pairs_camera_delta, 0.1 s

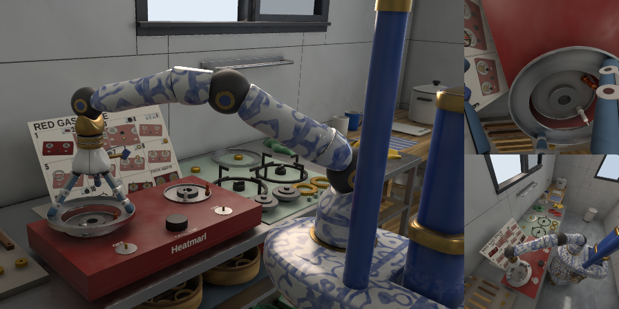R -337 123 1112, -3 96 28, 18 29 -94, 142, tips 0 -109 127, 87 51 137, -87 51 137. Base. Camera 576, 4 -95 -31

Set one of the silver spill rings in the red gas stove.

position x=+0 y=+12 z=+4 rotation rx=-0.1 ry=+0.0 rz=+0.0 thumb thumb_x=+0 thumb_y=+0 thumb_z=+0 index index_x=+20 index_y=+4 index_z=-25 middle middle_x=-20 middle_y=+5 middle_z=-25 | base forward=+0 left=+0 turn_left=+0.0
